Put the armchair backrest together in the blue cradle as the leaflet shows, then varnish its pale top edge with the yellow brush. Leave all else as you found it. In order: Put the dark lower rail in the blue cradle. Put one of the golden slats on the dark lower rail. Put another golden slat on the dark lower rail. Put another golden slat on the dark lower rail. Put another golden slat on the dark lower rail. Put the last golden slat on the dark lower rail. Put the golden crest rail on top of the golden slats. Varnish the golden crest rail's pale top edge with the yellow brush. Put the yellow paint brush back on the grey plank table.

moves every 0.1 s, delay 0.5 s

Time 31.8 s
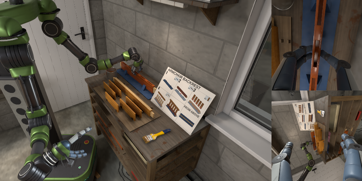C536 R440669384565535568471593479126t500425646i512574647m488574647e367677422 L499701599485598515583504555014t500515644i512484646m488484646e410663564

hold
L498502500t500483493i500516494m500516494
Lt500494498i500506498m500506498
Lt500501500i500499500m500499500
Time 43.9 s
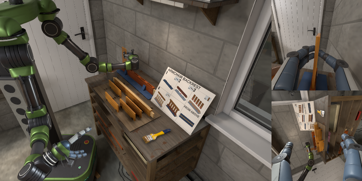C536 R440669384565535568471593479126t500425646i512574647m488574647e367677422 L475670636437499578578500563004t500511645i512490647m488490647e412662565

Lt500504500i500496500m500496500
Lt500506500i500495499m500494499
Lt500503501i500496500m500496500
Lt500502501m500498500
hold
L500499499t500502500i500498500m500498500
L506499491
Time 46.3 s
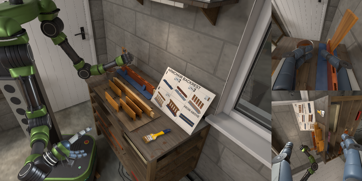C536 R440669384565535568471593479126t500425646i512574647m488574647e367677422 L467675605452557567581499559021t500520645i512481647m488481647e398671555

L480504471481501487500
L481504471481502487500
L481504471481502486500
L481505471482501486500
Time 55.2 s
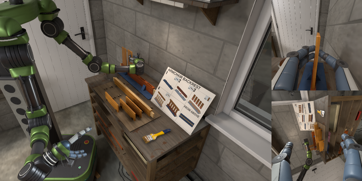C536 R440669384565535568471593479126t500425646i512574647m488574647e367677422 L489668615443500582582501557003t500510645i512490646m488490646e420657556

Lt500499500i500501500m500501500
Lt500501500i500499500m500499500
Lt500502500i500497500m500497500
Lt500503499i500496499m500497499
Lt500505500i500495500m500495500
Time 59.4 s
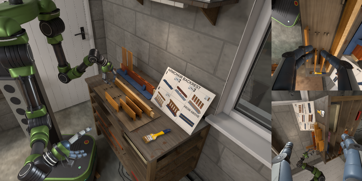C536 R440669384565535568471593479126t500425646i512574647m488574647e367677422 L451681530520596482583493556021t500519645i512481647m488482647e362679553

hold
L499505501
hold
hold
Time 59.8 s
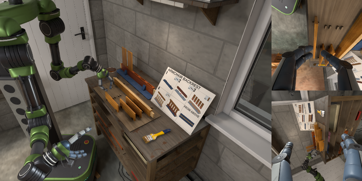C536 R440669384565535568471593479126t500425646i512574647m488574647e367677422 L446691522531589466582493556021t500519645i512481647m488482647e343678560

L499506501
L499513501
L499519501
L499521501
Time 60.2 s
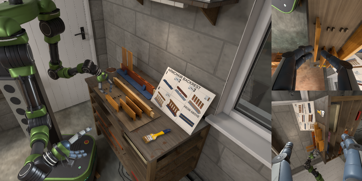C536 R440669384565535568471593479126t500425646i512574647m488574647e367677422 L446696521532588465582493556021t500519645i512481647m488482647e339677562

L499519501
L499516501
L499510501
hold
hold
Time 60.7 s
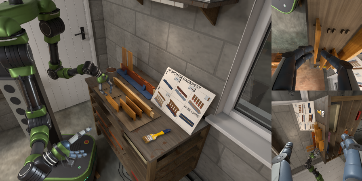C536 R440669384565535568471593479126t500425646i512574647m488574647e367677422 L446699521532588465582493556021t500519645i512481647m488482647e338677563

L499500500t500497501i500504500m500505500
Lt500496501i500505500
Lt500496500i500505500m500505500
Lt500494500i500505500m500506500
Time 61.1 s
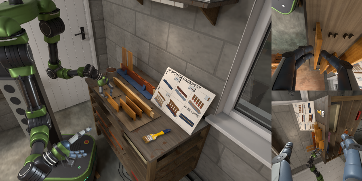C536 R440669384565535568471593479126t500425646i512574647m488574647e367677422 L446705521532588465582493556021t500519645i512481647m488482647e336676563

Lt500494500i500505500m500506500
Lt500495500i500505500m500506500
Lt500499500i500505500m500501500
Lt500494497i500504498m500505498
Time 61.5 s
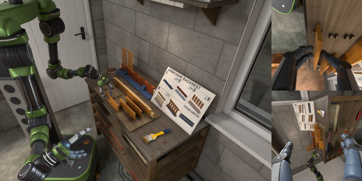C536 R440669384565535568471593479126t500425646i512574647m488574647e367677422 L446706521532588465582493556016t500517646i512484647m488485647e336676564

Lt500485493i500510495m500511495
Lt500477488i500515492m500517492
Lt500477488i500517492m500519491
Lt500478488
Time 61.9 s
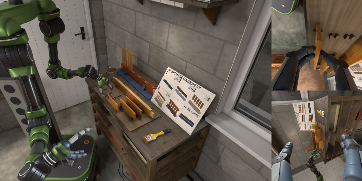C536 R440669384565535568471593479126t500425646i512574647m488574647e367677422 L446706521532588465582493556006t500513646i512489647m488490648e336676564

Li500517492
hold
hold
L500487501
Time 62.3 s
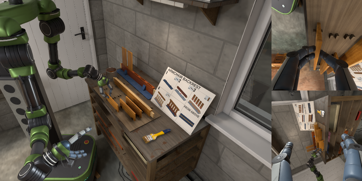C536 R440669384565535568471593479126t500425646i512574647m488574647e367677422 L446706521532588465582493556003t500511645i512490646m488490647e336676564

L500473501
L501456499503500502500
L502444497506500504500
L504437497509499507500
L507435501512499509500
L513443513515499512500
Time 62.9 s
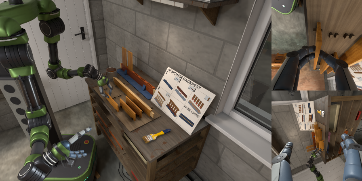C536 R440669384565535568471593479126t500425646i512574647m488574647e367677422 L446704521532588465582493556003t500510645i512490646m488490647e336676563

L518454527517499514500
L523464539518498515500t500479489m500520490
L526470545518498514500
L529475546519499513500
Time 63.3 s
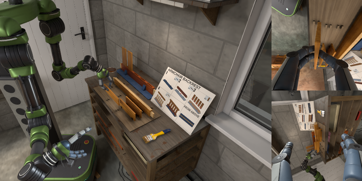C536 R440669384565535568471593479126t500425646i512574647m488574647e367677422 L447685521527592472582493556003t500510645i512490646m488490647e347679559

L530477546520499513500
L531480544521499513500
L531482542520499513500
L531485540519498514500
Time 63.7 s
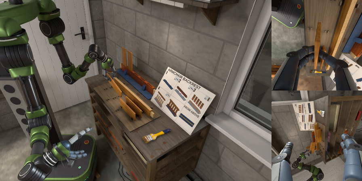C536 R440669384565535568471593479126t500425646i512574647m488574647e367677422 L454669530512599491582495556003t500510645i512490646m488490647e374678548

L532486539518498515500
L532489539518498515500
L533491539518498514500
L534494539518498514500
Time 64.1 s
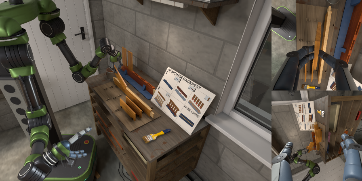C536 R440669384565535568471593479126t500425646i512574647m488574647e367677422 L464662546496599514583495556003t500510645i512490646m488490647e393672544

L535496539519499513500
L535498538519499513500
L535501538519499513500
L535504539519499513500
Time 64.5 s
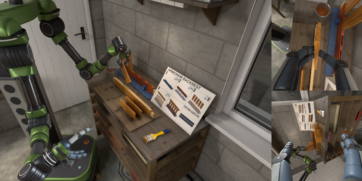C536 R440669384565535568471593479126t500425646i512574647m488574647e367677422 L475658560477591535582499558003t500510645i512490646m488490647e408665544

L534507539519499513500
L533510539518500513500
L530514536516500512500t500480490
L521518526512500508500
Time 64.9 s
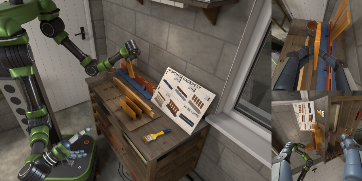C536 R440669384565535568471593479126t500425646i512574647m488574647e367677423 L487656574461576553581500559003t500510645i512490646m488490647e418657545

L511521515507500504500
L504516506
hold
L499502501
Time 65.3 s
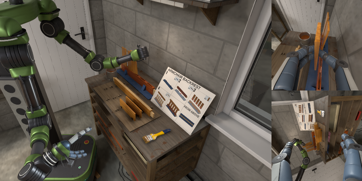C536 R440669384565535568471593479126t500425646i512574647m488574647e367677423 L499658588449555566579501561003t500510645i512490646m488490647e428649547

hold
hold
L499501502498502501500
L499502503497504503500
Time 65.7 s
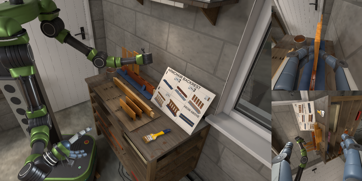C536 R440669384565535568471593479126t500425646i512574647m488574647e367677423 L503664593445546570579500561003t500510645i512490646m488490647e433643549

L498504503
L498505502498502501500
L498506501
L499506501
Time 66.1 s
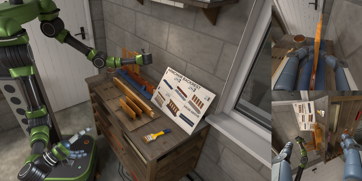C536 R440669384565535568471593479126t500425646i512574647m488574647e367677423 L503664593446546570579500561003t500510645i512490646m488490647e433643549

L499507500
L499508500i500518491m500521489
L499509501
L498510501
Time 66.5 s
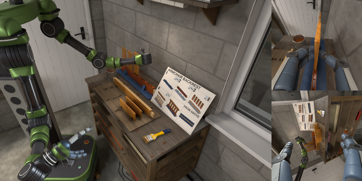C536 R440669384565535568471593479126t500425646i512574647m488574647e367677423 L503666594447547571581504558003t500510645i512490646m488490647e432644549

L498509501
L499507501
L499504501
hold
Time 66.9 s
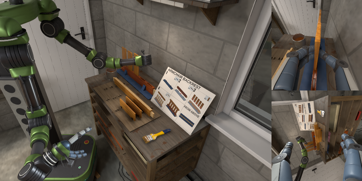C536 R440669384565535568471593479126t500425646i512574647m488574647e367677422 L503669593447547571581504558003t500510645i512490646m488490647e432645549

hold
Lt500490496i500509496m500511495
Lt500500501i500501500m500501500
Lt500501500i500499500m500499500
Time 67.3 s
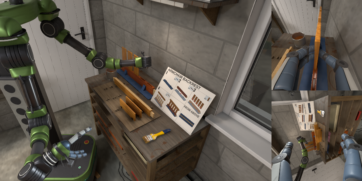C536 R440669384565535568471593479126t500425646i512574647m488574647e367677423 L503672594447547571581504558003t500510645i512490646m488491647e431645549

Lt500502500i500497500m500497500
Lt500503499i500496500m500496500
Lt500505499i500495499m500494499
Lt500505500i500496500
hold
Lm500499500
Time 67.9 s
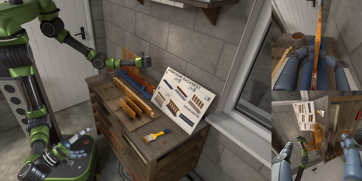C536 R440669384565535568471593479126t500425646i512574647m488574647e367677422 L503672593447547571581504558006t500512646i512489647m488489647e432645549

hold
L502496496t500502500i500498500m500499500
L508491488
L507489479497499498500t500501500i500499500
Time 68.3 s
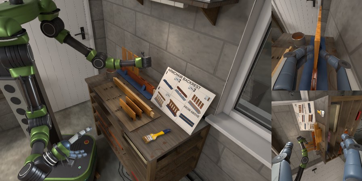C536 R440669384565535568471593479126t500425646i512574647m488574647e367677422 L503672594447547571581504558015t500516645i512484646m488484646e431645549

L499491474492499493500
L488496473487498489500t500499500i500501500
L479500476484498487500
L474503479483497486500
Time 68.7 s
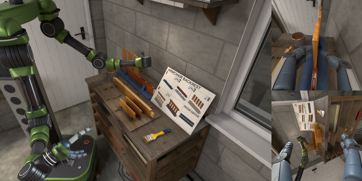C536 R440669384565535568471593479126t500425646i512574647m488574647e367677422 L503672593447547571581504558018t500518645i512483647m488483646e432645549

L472505480482497485500
L472506480482497485500
L472506480483497486500
L472506480483497486500
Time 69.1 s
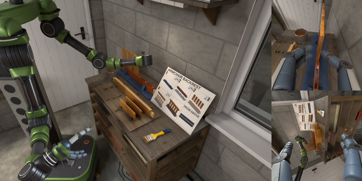C536 R440669384565535568471593479126t500425646i512574647m488574647e367677423 L504669585450555567581503559020t500519645i512482647m488482646e431644546

L472506480483497486500
L471506480482497485500
L471506480482497485500
L472506481482497486500
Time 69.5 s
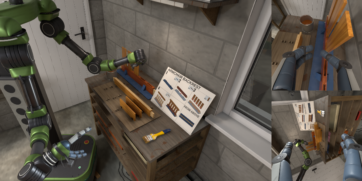C536 R440669384565535568471593479126t500425646i512574647m488574647e367677422 L495671577461576551580500560019t500518645i512483647m488482646e421655547

L472506481482498486500
L472507481482498486500
L471507480482497486500
L471507480482497486500
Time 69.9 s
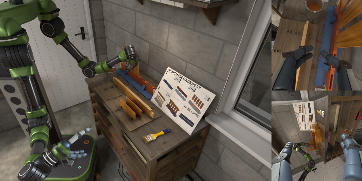C536 R440669384565535568471593479126t500425646i512574647m488574647e367677422 L486674569475591533578499563019t500518645i512483647m488482646e411664548

L472507480483497485500
L473509481483498485500
L473512482483498486500
L477515485486498489500
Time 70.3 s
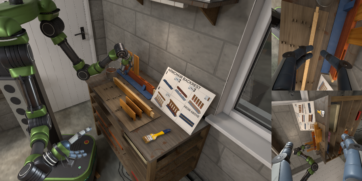C536 R440669384565535568471593479126t500425646i512574647m488574647e367677422 L477677561492599512576498565019t500518645i512483647m488482646e398671550

L483518489490498492500
L490516494494499495500
hold
hold
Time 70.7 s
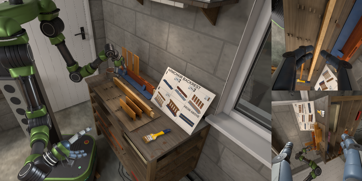C536 R440669384565535568471593479126t500425646i512574647m488574647e367677422 L468679553510599492573498568019t500518645i512483647m488482646e381677552

hold
L499500501
hold
B503497496
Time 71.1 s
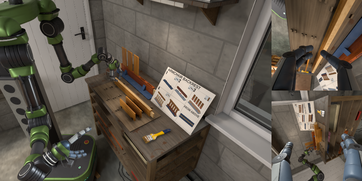C536 R440669384565535568471593479126t500425646i512574647m488574647e367677422 L462685548521595479572499570019t500518645i512483647m488482646e366679553

B512489485
B524478470
B533470460
B536467456
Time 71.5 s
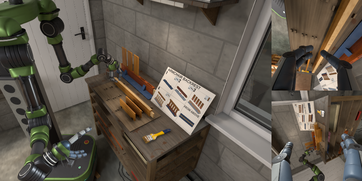C536 R440669384565535568471593479126t500425646i512574647m488574647e367677422 L462686548522595478572500570019t500518645i512483647m488482646e364679554

B533470460
B525478470
B512489485
hold
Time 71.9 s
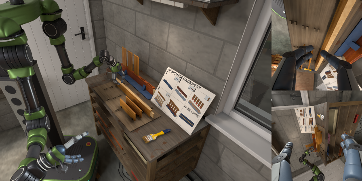C536 R438668373569535563470593480126t500425646i512574647m488574647e369677417 L471686535521595476576500565019t500518645i512483647m488482646e372679548

hold
hold
hold
hold
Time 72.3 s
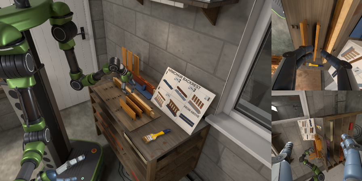C536 R439670349575535556467593485126t500425646i512574647m488574647e373677401 L488686506517595475582500557019t500518645i512483647m488482646e391679531

L501500498
hold
hold
hold
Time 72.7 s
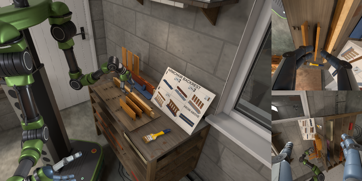C536 R437668351575535556468593484126t500425646i512574647m488574647e372677400 L486686509518595474582500557019t500518645i512483647m488482646e391679530

hold
hold
L500509500
L500519499
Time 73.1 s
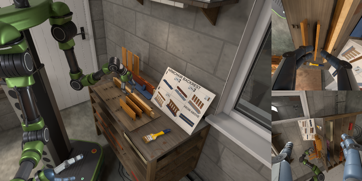C536 R438669350575535556468593484126t500425646i512574647m488574647e373677400 L487686507518595475582500557019t500518645i512483647m488482646e392679530

L500529499
L500533499
L500533499
L499528500500501500500
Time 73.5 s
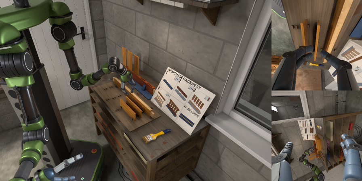C536 R438669350575535556468593484126t500425646i512574647m488574647e373677400 L487686508518595475582500557019t500518645i512483647m488482646e392679530

L499523500
L499518501
L499512501
hold
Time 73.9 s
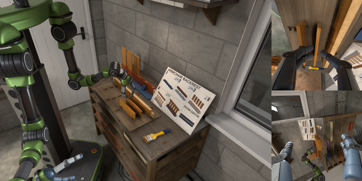C536 R438669350575535556468593484126t500425646i512574647m488574647e373677400 L488696507518595475582500557019t500518645i512483647m488482646e388679531

hold
Lt500497500i500504500m500504500
Lt500496500i500505500
Li500505500m500504500
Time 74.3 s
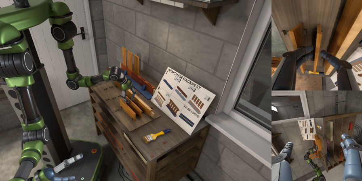C536 R438669350575535556468593484126t500425646i512574647m488574647e373677400 L488704507517595475583500556019t500518645i512483647m488482646e385679532

Lt500496500i500505500m500504500
Lt500496500i500505500m500504500
Lt500496500i500505500m500504500
Lt500501500i500501500m500505500
Lm500505500
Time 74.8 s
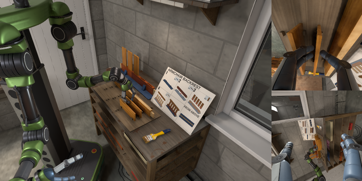C536 R438669350575535556468593484126t500425646i512574647m488574647e373677400 L488705507517595475583500556015t500516645i512485647m488484646e384679532

Lt500496498i500504498m500502499
Lt500485494i500511495m500507496
Lt500478490i500516493m500512494
Lt500477488i500518491m500516492
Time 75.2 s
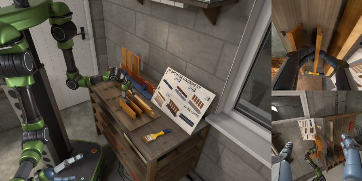C536 R438669350575535556468593484126t500425646i512574647m488574647e373677400 L487705507517595475583500556007t500513645i512489647m488488646e384679532

Lt500479489i500519491
Lm500517492
hold
hold
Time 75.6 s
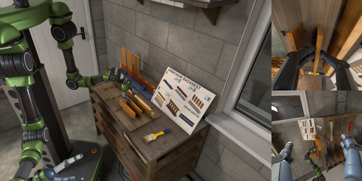C536 R438669350575535556468593484126t500425646i512574647m488574647e373677400 L487705507517595475583500556005t500513645i512491646m488490646e384679532

L500487501
L500473501
L501456499503500502500
L502444497506499504500
L504436497509499507500
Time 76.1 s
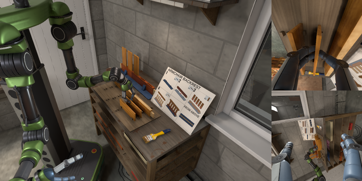C536 R438669350575535556468593484126t500425646i512574647m488574647e373677400 L487705507517595475583500556003t500511644i512491646m488490646e384679532

L506435500512499509500
L508443512515500511500
L510454526517500513500
L511464536519500513500
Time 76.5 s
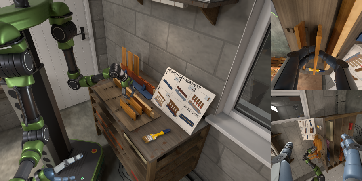C536 R438669350575535556468593484126t500425646i512574647m488574647e373677400 L488695507516596476583500556003t500511644i512491646m488490646e387679531

L512471541520500512500
L513475542521500511500
L514478540521500511500
L515481538521500512500
